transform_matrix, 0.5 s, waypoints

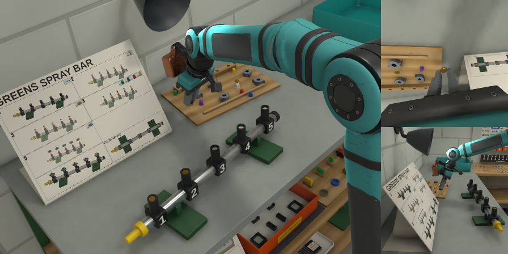R 802 8 89, 33 12 -93, -34 94 0, 15. Base. Camera -133 446 782, 72 -33 -61, -49 -87 -10
matrix: -0.878 -0.343 0.333 0.802 -0.320 0.939 0.124 0.008 -0.356 0.002 -0.935 0.089; gripper: 0.015
base: 0.000 0.000 0.000

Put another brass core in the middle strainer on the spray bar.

matrix: -0.879 -0.345 0.329 0.650 -0.321 0.939 0.125 0.050 -0.352 0.004 -0.936 0.125; gripper: 0.013
